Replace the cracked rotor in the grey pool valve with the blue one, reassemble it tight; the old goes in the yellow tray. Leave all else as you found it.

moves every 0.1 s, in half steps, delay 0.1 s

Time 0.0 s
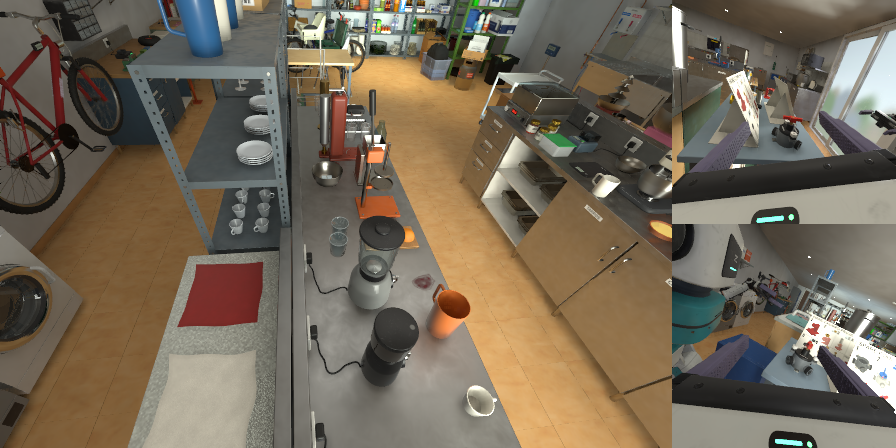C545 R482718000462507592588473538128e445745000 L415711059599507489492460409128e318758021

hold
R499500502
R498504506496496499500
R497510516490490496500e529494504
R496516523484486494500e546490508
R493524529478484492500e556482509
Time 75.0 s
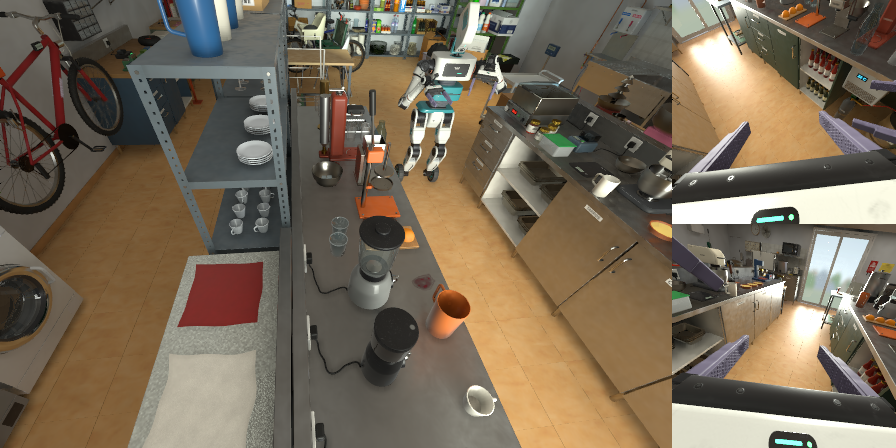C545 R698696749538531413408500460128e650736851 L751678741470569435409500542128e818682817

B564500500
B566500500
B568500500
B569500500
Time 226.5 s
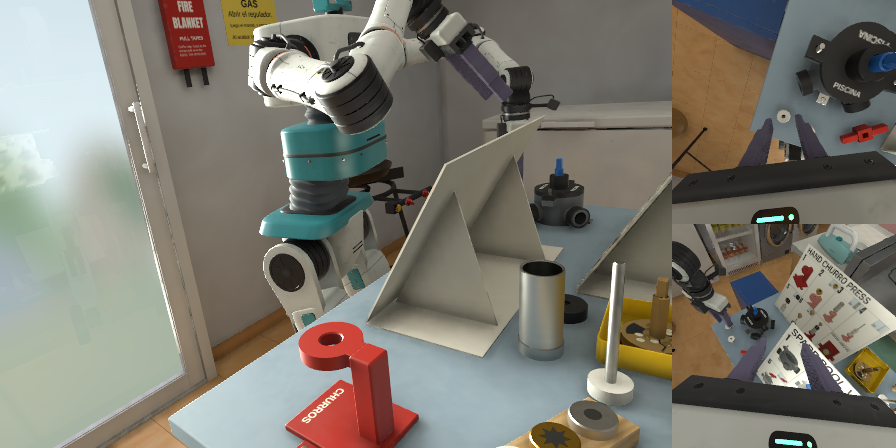C518 R575515473564576507510500400064e505503411 L609581542500600500478500402042e601487612

R491490491
hold
hold
hold
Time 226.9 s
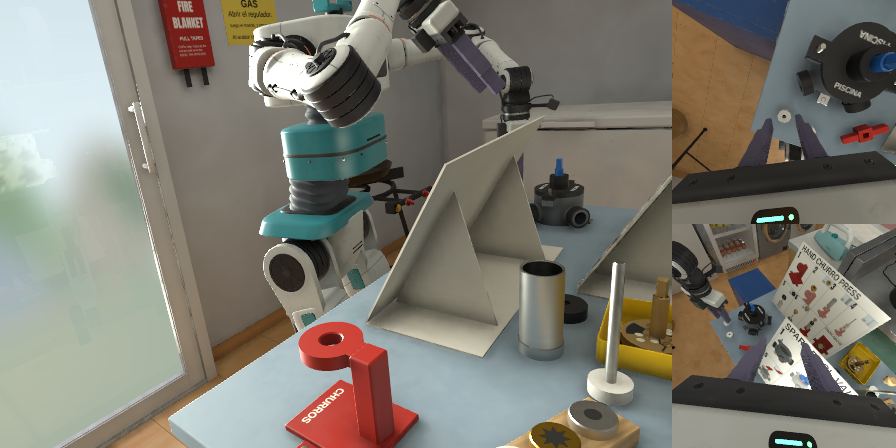C518 R571512470563578506509500400064e503501409 L610581543500600500478500402042e601487613

L500516500
L500532500
L500538500
L500536500
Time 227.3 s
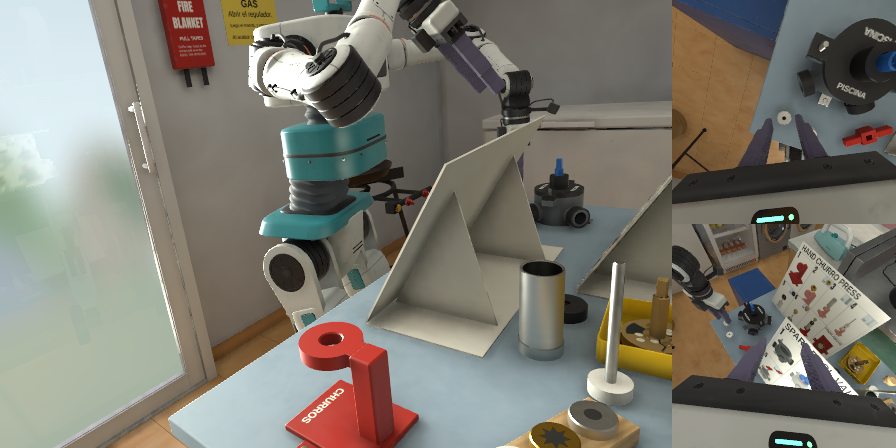C518 R572512470563578505509500400064e503501409 L610584543500600500478500402042e601488612

L500530500
L500524500500500500480
L500516500
hold
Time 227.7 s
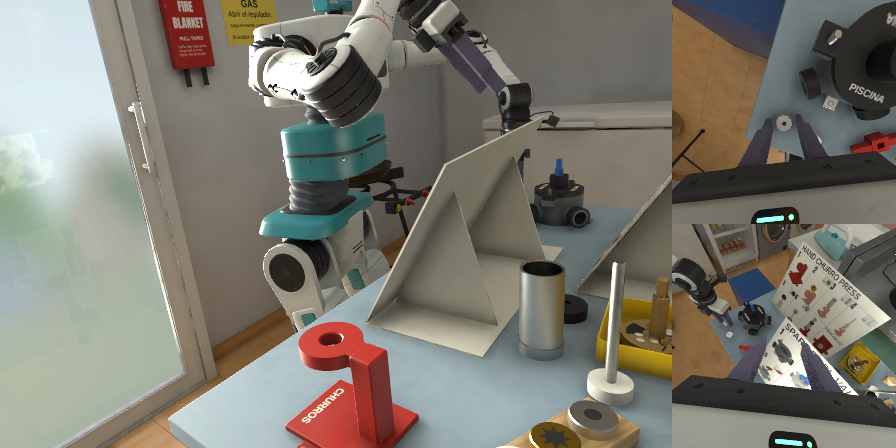C518 R572512470563578505509500400064e503501409 L610591543500600500478500402042e601492610

L500502500
hold
hold
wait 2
L500484500500498500500
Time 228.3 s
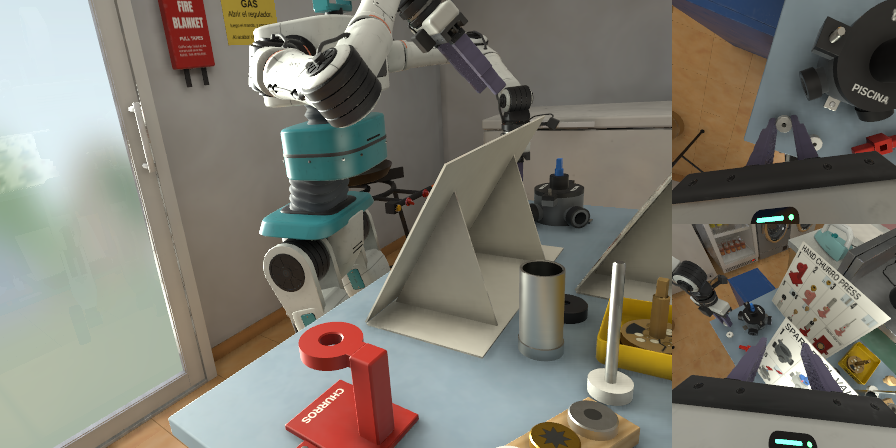C518 R572512470563578506509500400064e503501409 L610592543500600500478500402027e601492610

L502466498500492500500
L507452493500482500500
L511448489500474502500
L518450482500468502500e502472488
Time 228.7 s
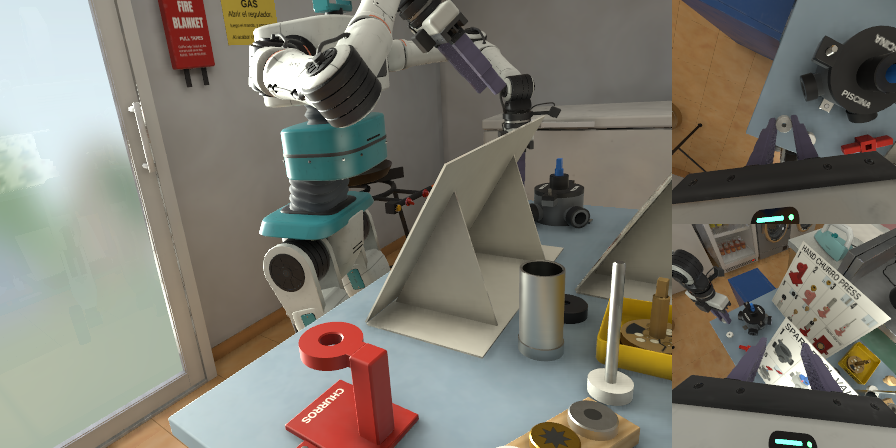C518 R572512470563578506509500400064e503501409 L611584542500600500488500401027e601489611

L525452477500466500500e505476477
L531456472502468500500
L532462468500468500500
L536466465500466498500
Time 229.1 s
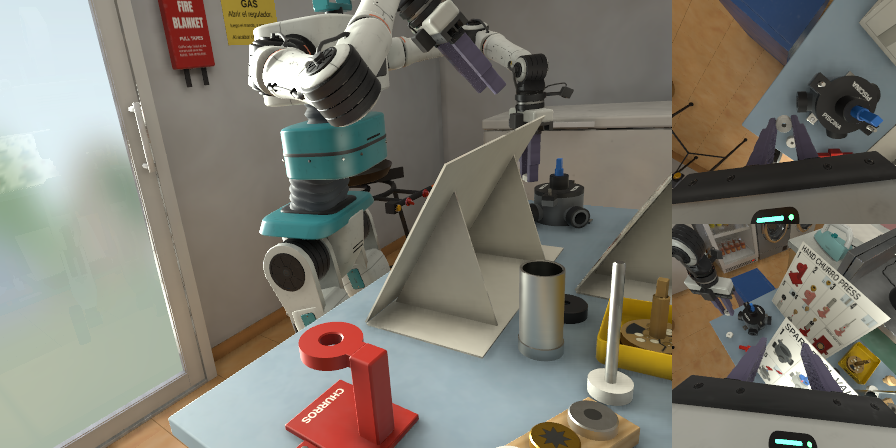C518 R572512470563578505509500400064e503501409 L616574536499600500513500401027e602485607

L538470465500466498500
L540474463500468500500
L541478460500468500500
L540486463500468498500
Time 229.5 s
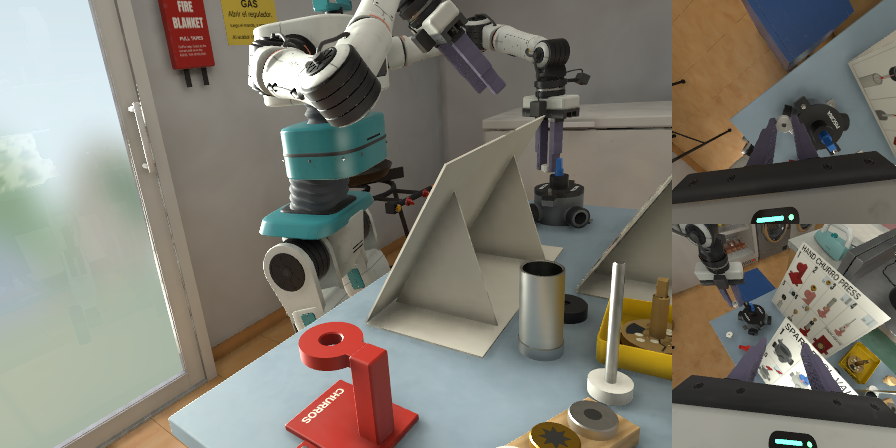C518 R572512470563578505509500400064e503501409 L625567528499600500538501408027e603483599

L534496465500472498500
R500500500 L525506477500480498500
L515514488500488498500
hold
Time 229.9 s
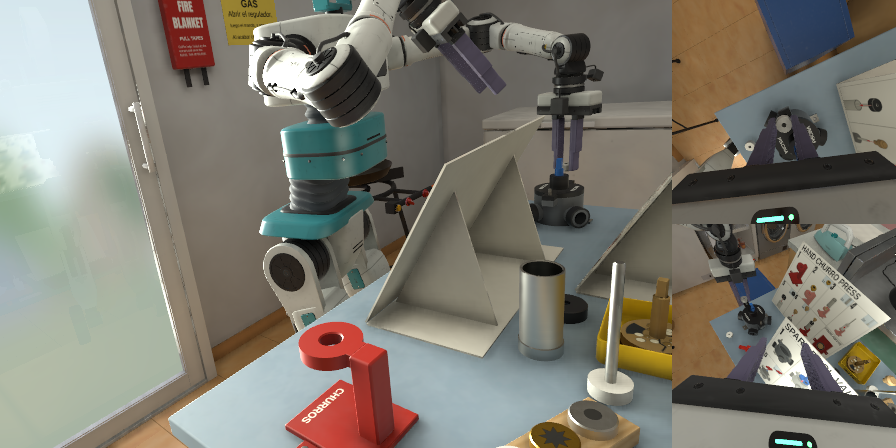C518 R572512470563578505509500400064e503501409 L632567522500600500555500416027e604483590

L502504500498498500500
hold
L500500500500500500500
hold
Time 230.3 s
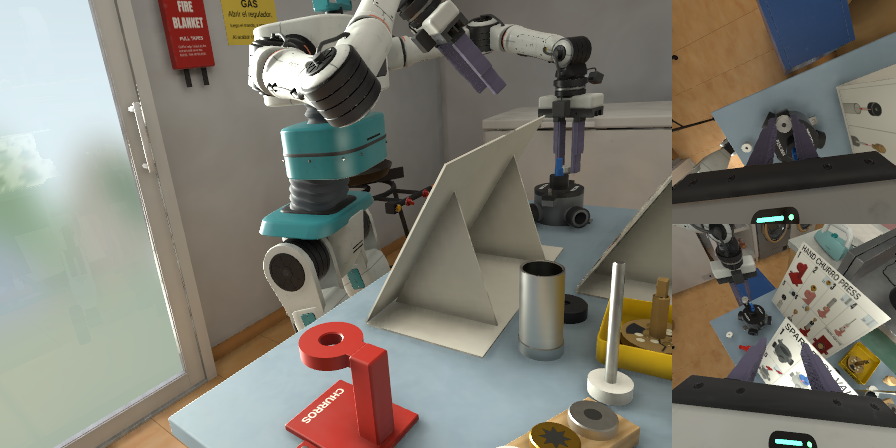C518 R572512470563578505509500400064e503501409 L632568521500600500556500417027e604484590

L500504500
L500510500
L500512500
L500510498
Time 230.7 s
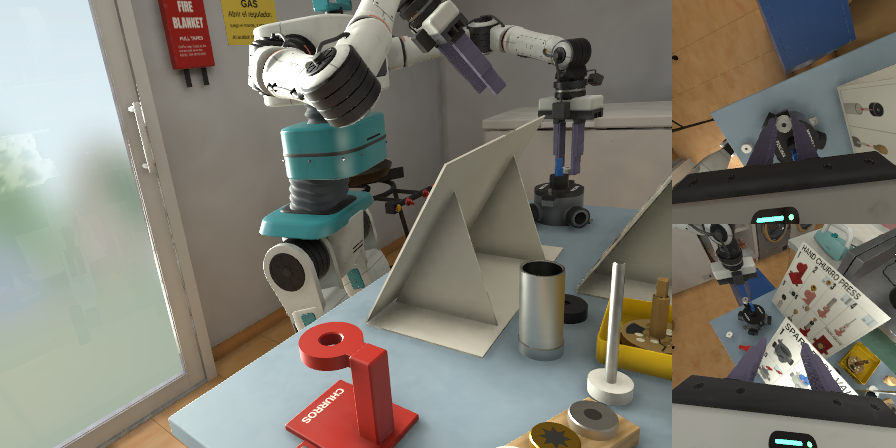C518 R572512470563578505509500400064e503501409 L632569521500600500556500417027e604485589

L500510500
L500512500
L500508500
hold
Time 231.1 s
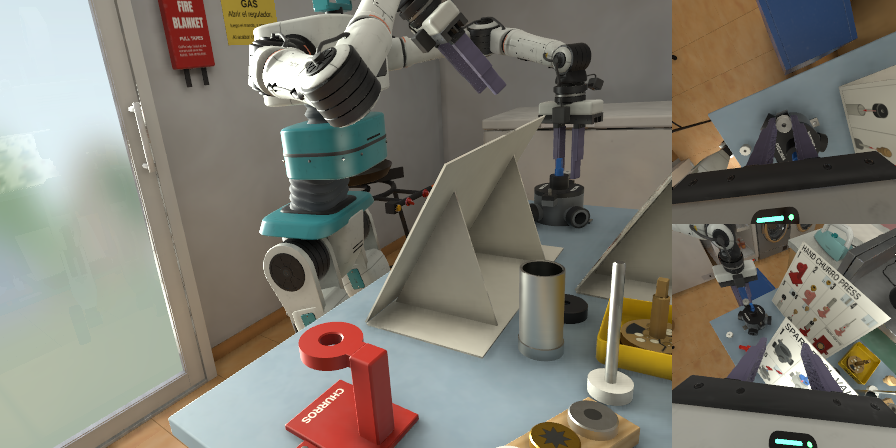C518 R572512470563578505509500400064e503501409 L632572521500600500556500417027e604486589

hold
L500500500500522500500
L500500500500548500500
L500500500500572500500
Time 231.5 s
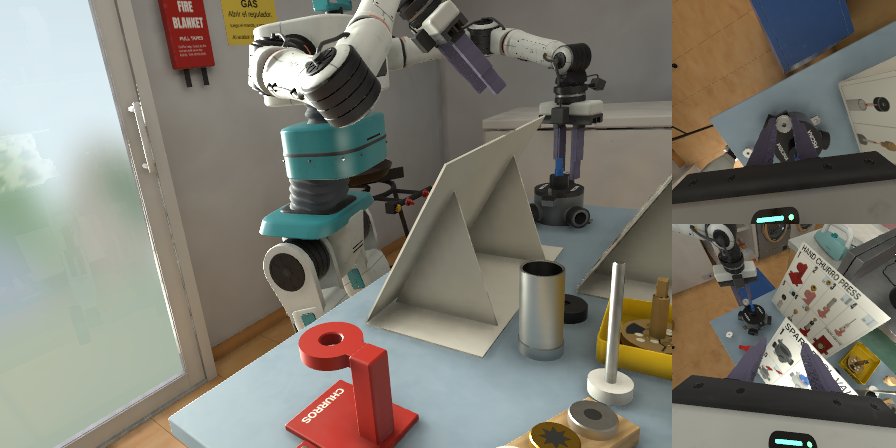C518 R572512470563578505509500400064e503501409 L632572521500600500546500411027e604486589

L500500500500592500500e500496498
L500500500500602500500
L500500500500602500500
L500500500500602500500
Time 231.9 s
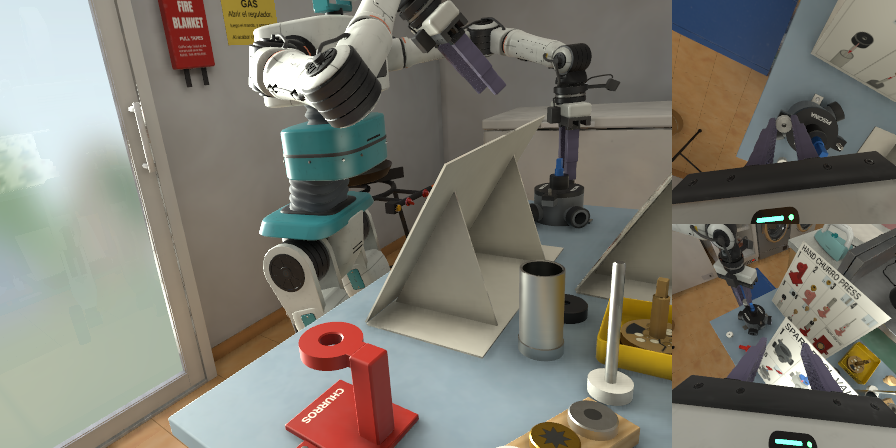C518 R572512470563578506509500400064e503501409 L632572521500600500477500403027e604486589

L500500500500604500500
L500500500500604500500
L500500500500602500500
L500500500500602500500
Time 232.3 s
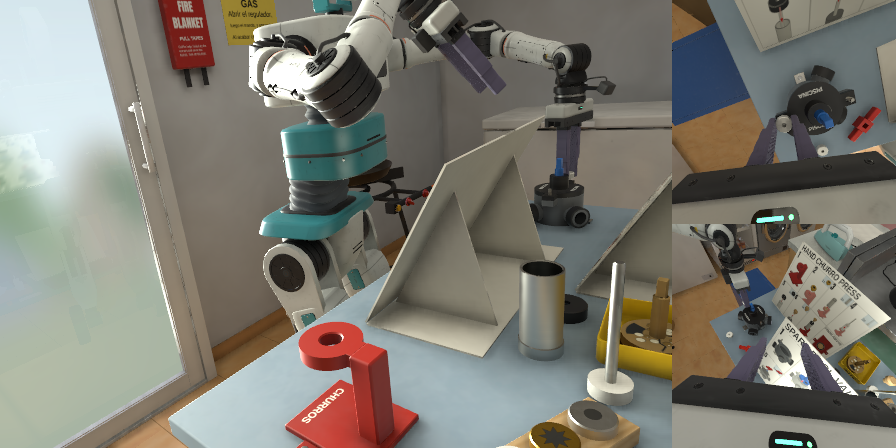C518 R572512470563578506509500400064e503501409 L632572521500600500420500440027e605488589

L500502500500602500500
L500502500500602500500e500500500
L500502500500604500500
L500502500500604500500
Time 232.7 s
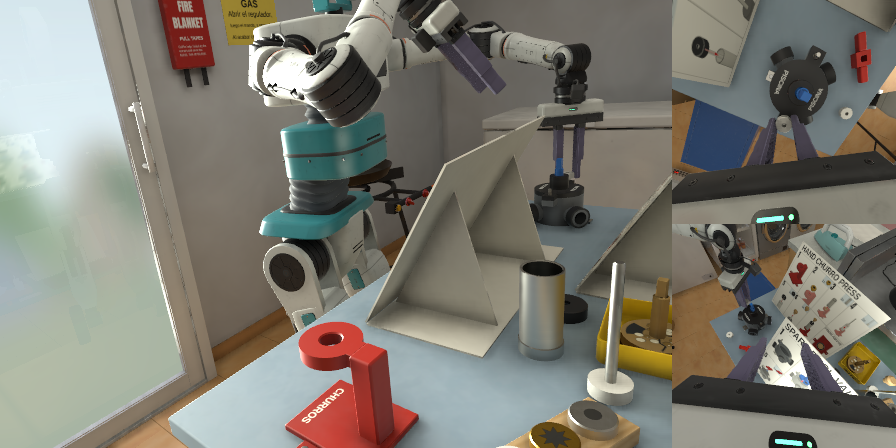C518 R572512470563578505509500400064e503501409 L632572521500600500403500523027e605488590

L500502500500602500500
L500502500500602500500
L500502500500604500500
L500502500500604500500
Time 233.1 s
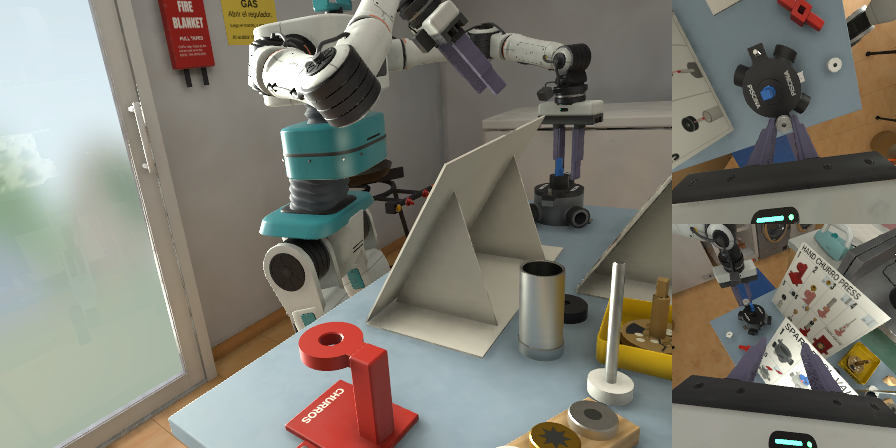C518 R572512470563578505509500400064e502501409 L632572521500600500448500586027e605489590

L500502500500602500500e499496496
L500502500500602500500
L500502500500604500500
L500502500500604500500
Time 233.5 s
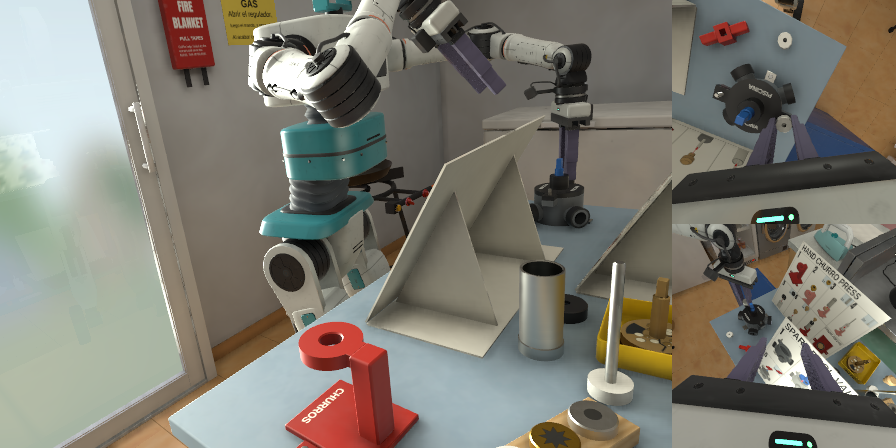C518 R571512470563578506509500400064e503501409 L632572521500600500525500597027e605489590

L500502500500600500510
L500502500500580500500
L500502500500554500500
L500502500500508500500
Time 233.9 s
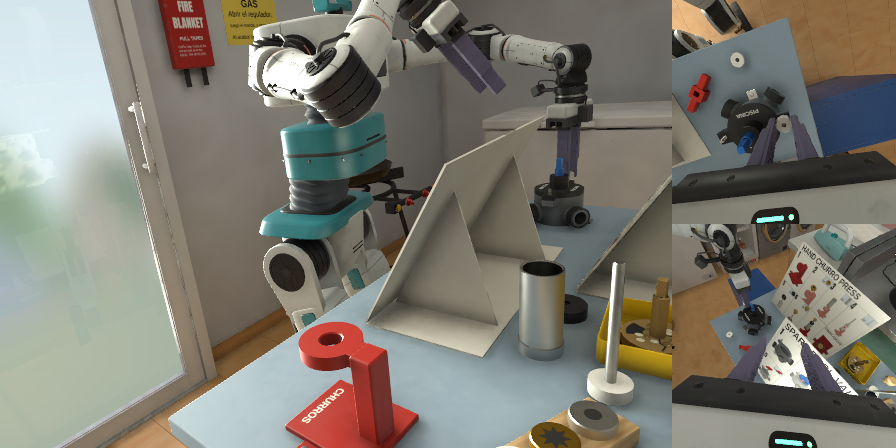C518 R572512470563578505509500400064e503501409 L632572521500600500580500560029e605490590

L500500500500462500500
L500498500500426500500
L500498500500402500500e500494502
L500500500500394500500
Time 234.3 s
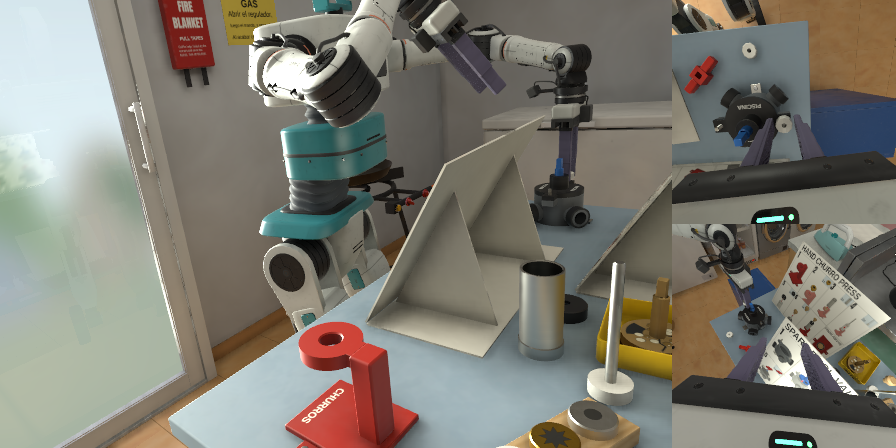C518 R572512470563578506509500400064e503501409 L632572521500600500553500585037e605491590

L500500500500392500500
L500500500500392500500
Re500498500 L500500500500392500500e500492498
L500500500500392500500
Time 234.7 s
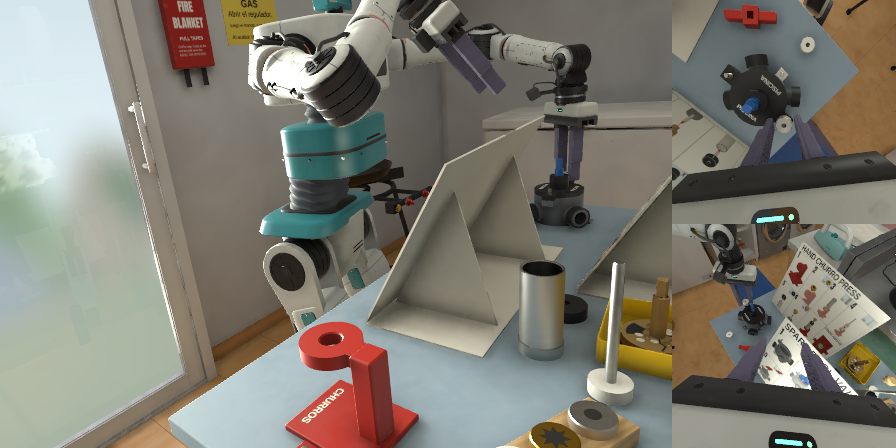C518 R572512470563578505509500400064e502501409 L632572521500600500474500596037e605490590

L500500498500392500500
L500500500500392500500
L500500500500392500500
L500500500500392500500
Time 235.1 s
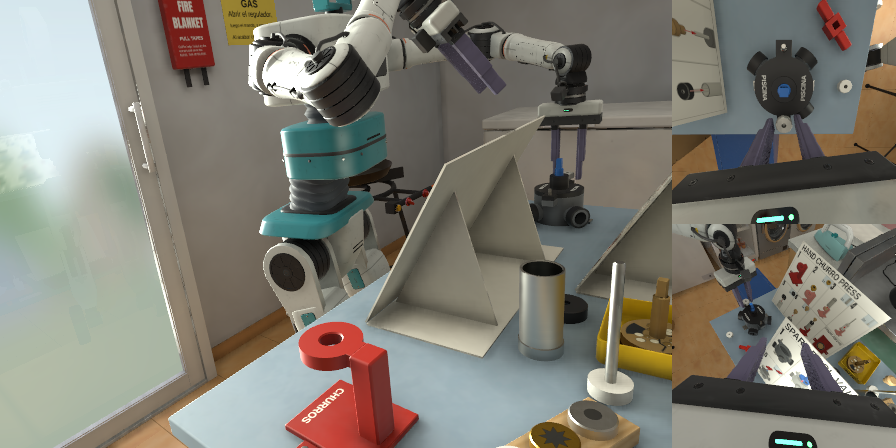C518 R572512470563578505509500400064e502501409 L632572521500600500411500545037e605489589

L500500500500392500500e500494498
L500500500500394500500
L500500500500394500500
L500500500500392500500
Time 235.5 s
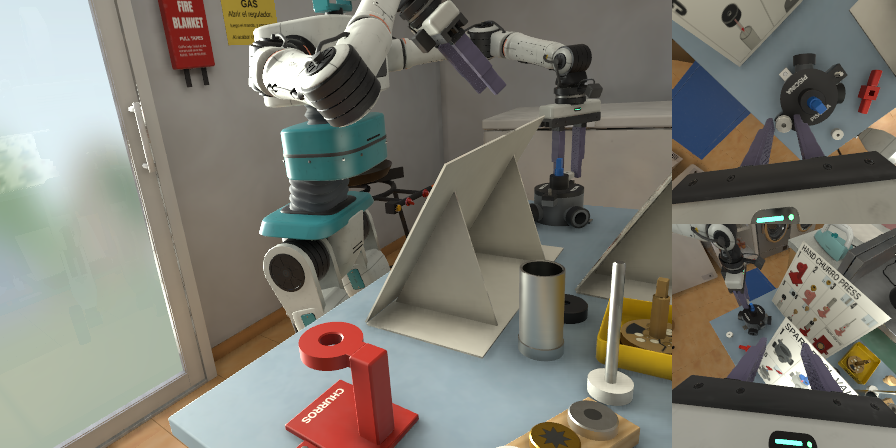C518 R572512470563578506509500400064e502501409 L632572521500600500406500465037e605488589

L500500500500392500500
L500500500500392498500e500488498
L500500500500392498500
L500498500500392500500
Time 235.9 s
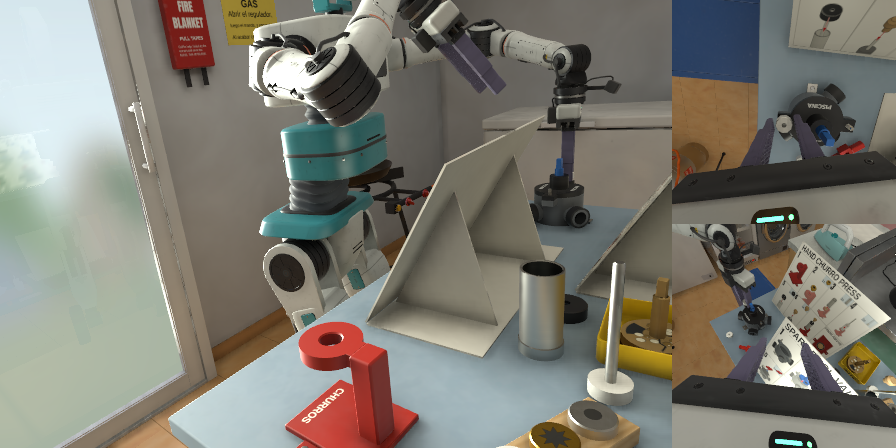C518 R572512470563578505509500400064e502501409 L632572521500600500463500407037e604487589

L500500500500392502500
L500500500500392500500
L500500500500392500500
L500500500500394500500
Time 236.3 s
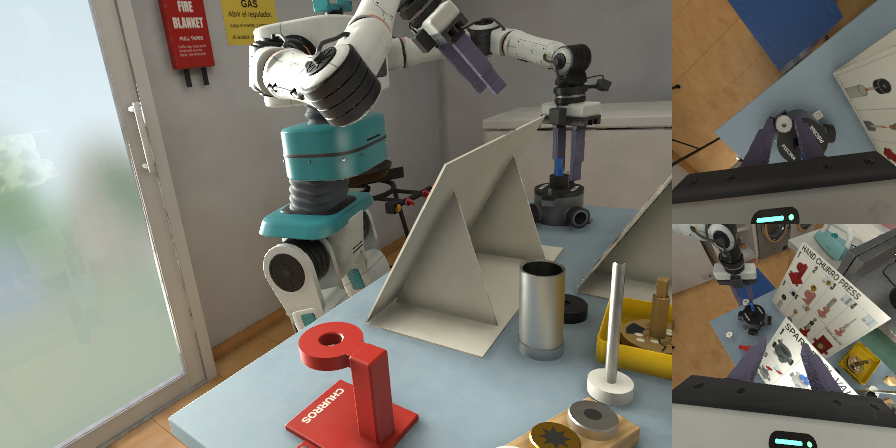C518 R572512470563578505509500400064e502501409 L632572521500600500543500410037e604486589

L500500500500394500500e499490496
L500500500500392500500
L500500500500396500485
L500500500500416500500
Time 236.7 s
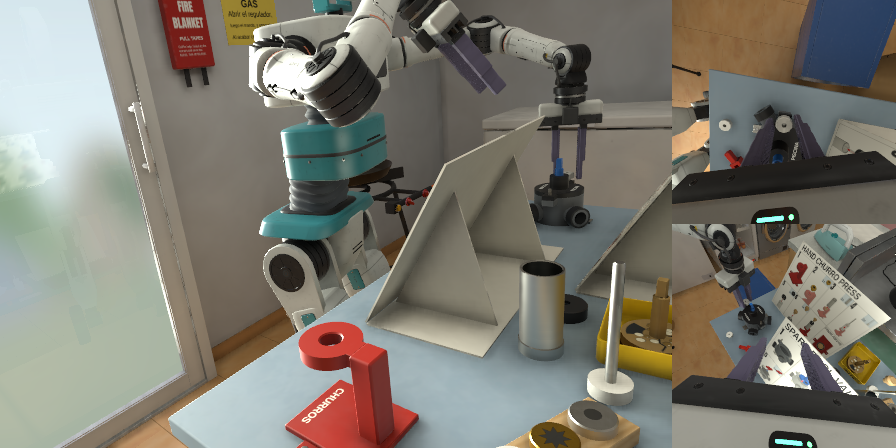C518 R572512470563578505509500400064e503501409 L632572521500600500596500471037e604485588

L500500500500440500500
L500500500500468500500
L500500500500490500500
hold
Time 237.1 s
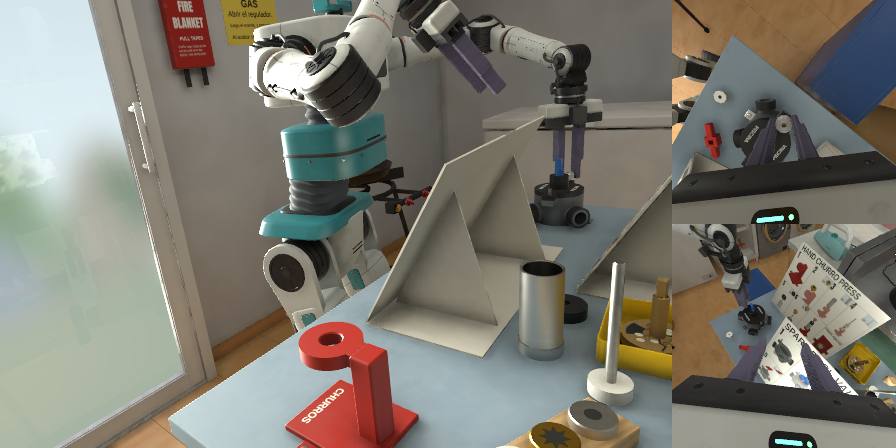C518 R572512470563578505509500400064e503501409 L632572521500600500600500508028e604484588

hold
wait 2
L500500500500522500500
L500500500500550500500
L500500500500576500500
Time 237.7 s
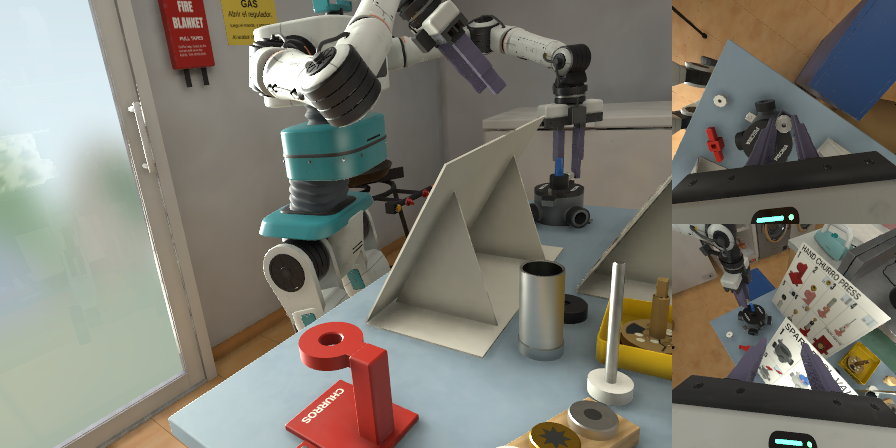C518 R572512470563578506509500400064e503501409 L632572521500600500600500496028e604484588

L500500500500596500500
L500500500500606500500
L500500500500608500500e500500500
L500500500500608500500
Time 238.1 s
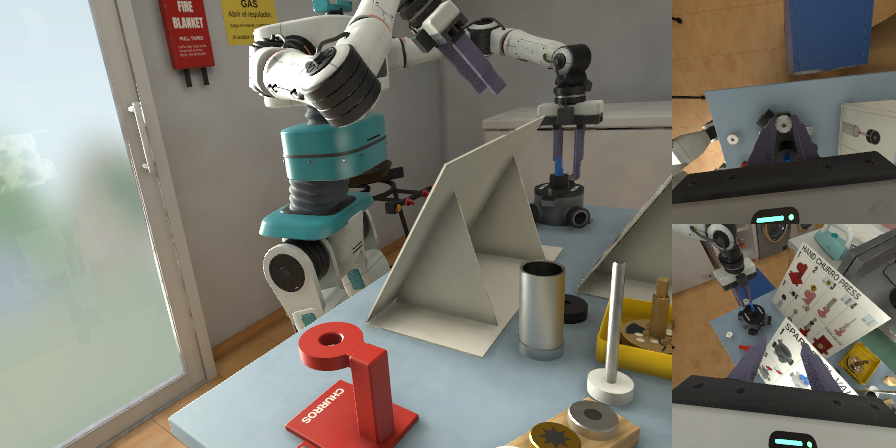C518 R572512470563578506509500400064e503501409 L632572521500600500571500430028e604486589

L500500500502608500500
L500500500500608500500
L500500500500608500500
L500500500500608500500
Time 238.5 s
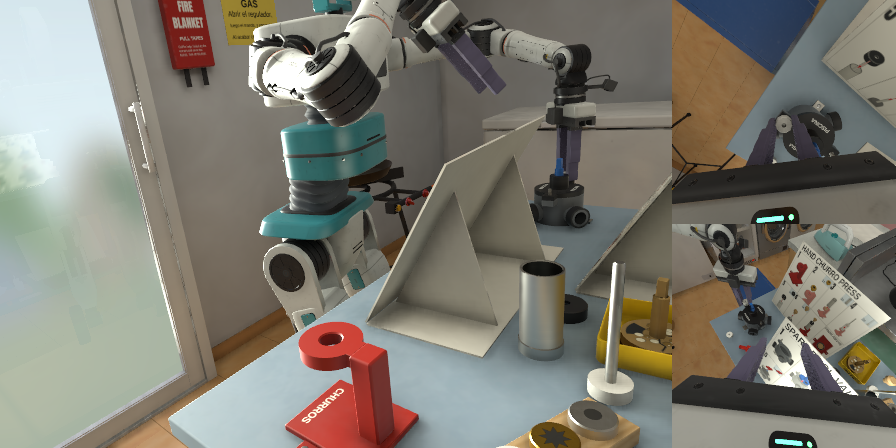C518 R572512470563578505509500400064e502501409 L632572521500600500496500400028e604487589

L500500500500608500500
L500500500500608500500
L500500500500608500500e500500500
L500500500500608500500
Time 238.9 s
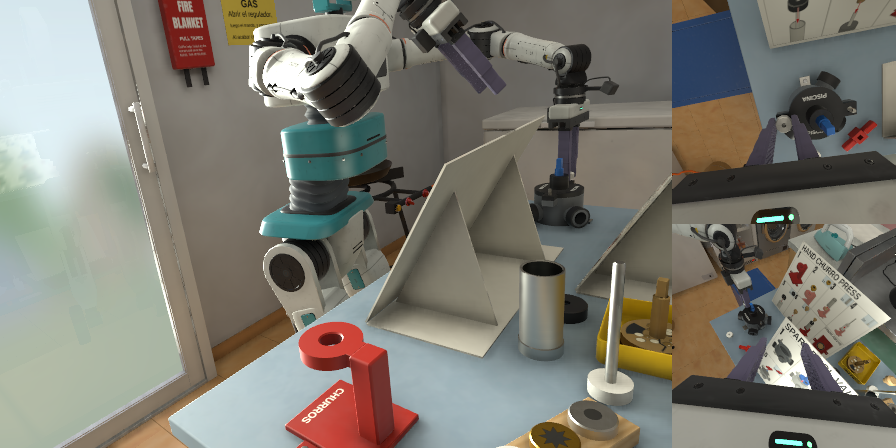C518 R572512470563578505509500400064e502501409 L632572521500600500424500435028e605488589

L500500500500608500500
L500500500500608500500
L500500500500608500500
L500500500500606500500
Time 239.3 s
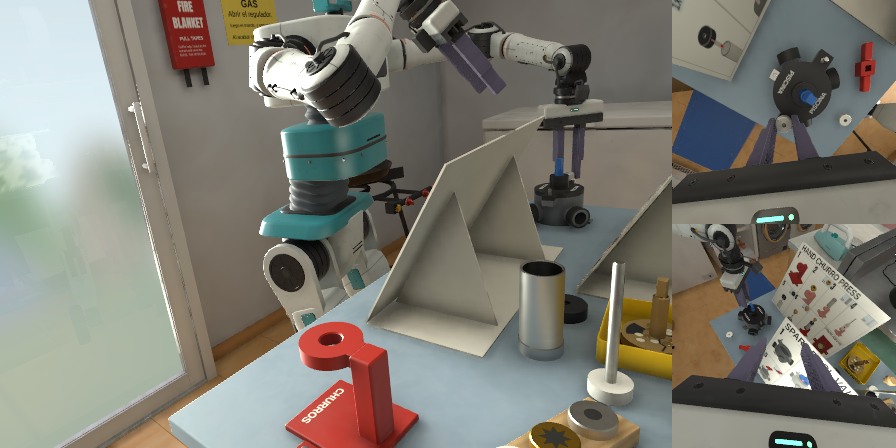C518 R572512470563578505509500400064e503501409 L632572521500600500401500513028e605489590

L500500500500606500500e500494498
L500500500500608500500
L500500500500608500500
L500500500500608500500
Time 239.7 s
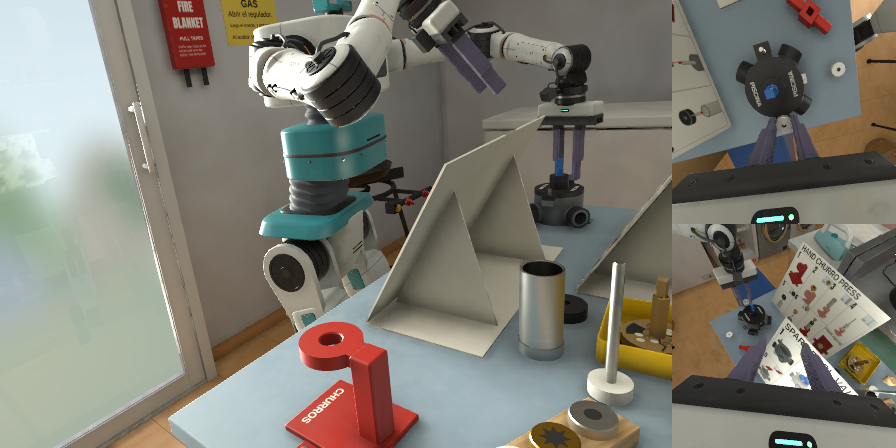C518 R572512470563578505509500400064e503501409 L632572521500600500442500582028e605489590

L500500500500608500500
L500500500500608500500
L500500500500608500500
L500500500500608500500
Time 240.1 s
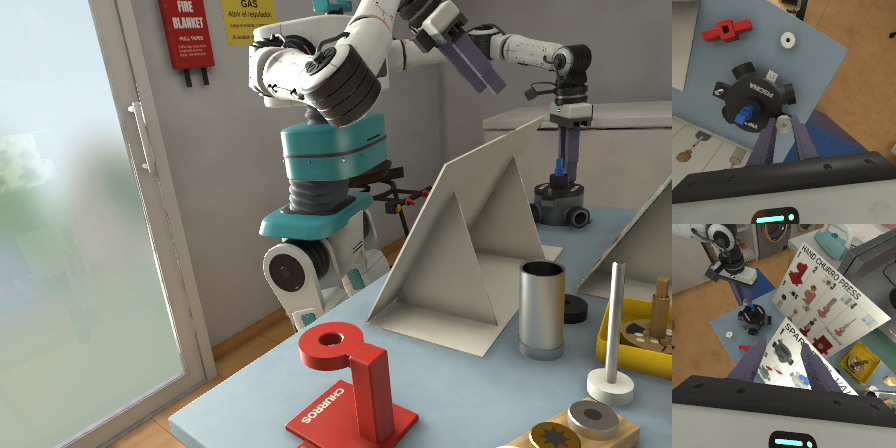C518 R572512470563578506509500400064e503501409 L632572521500600500521500598028e605490590

L500500500500604500510
L500500500500584500509
L500500500500556500500e500496502
L500500500500510500500
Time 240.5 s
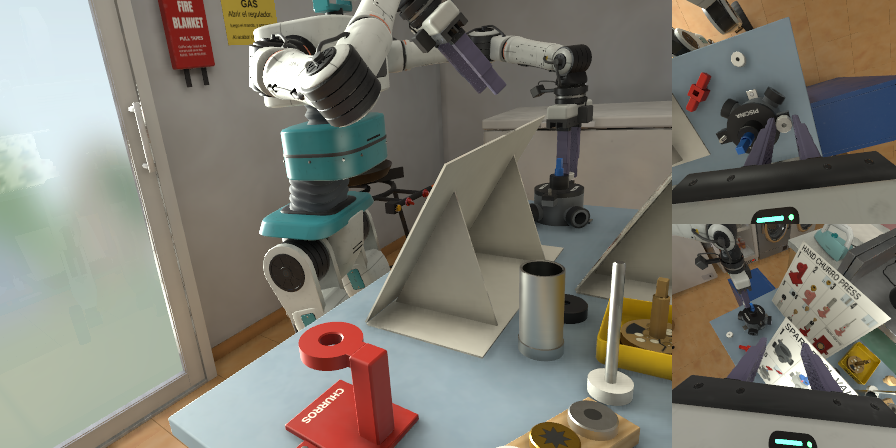C518 R572512470563578506509500400064e503501409 L632572521500600500579500561038e605491590

L500500500500464500500
L500502500500426500500
L500500500500402500500
L500500500500394500500
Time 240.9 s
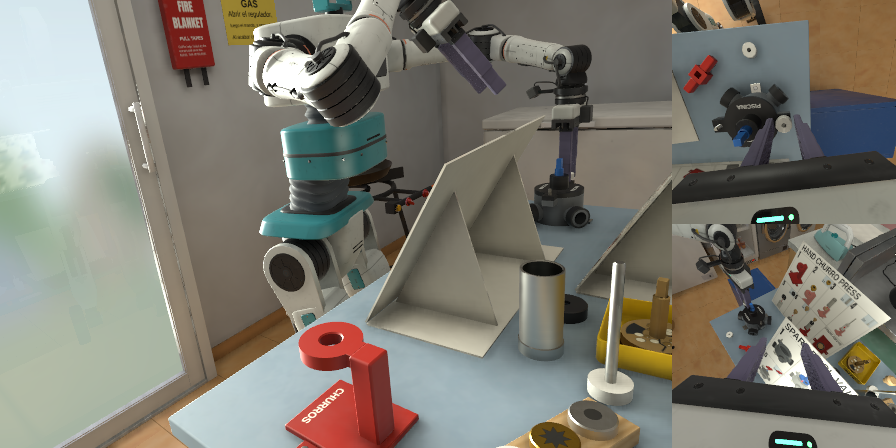C518 R572512470563578505509500400064e502501409 L632573521500600500553500585037e605491590

L500500500500392500500e500494502
L500500500500392500500
L500500498500392500500
L500500500500392500500
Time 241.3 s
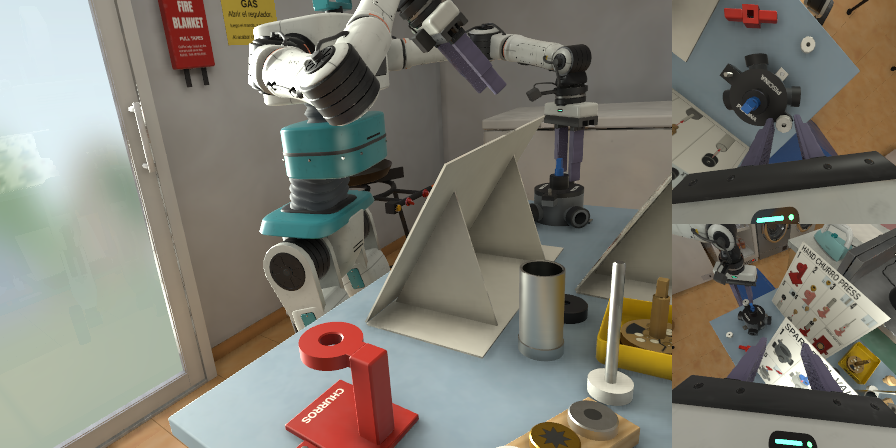C518 R572512470563578505509500400064e502500409 L632572521500600500473500596037e605490590

L500500500500392500500e498492498
L500500500500392500500
L500498500500392500500
L500498500500392500500
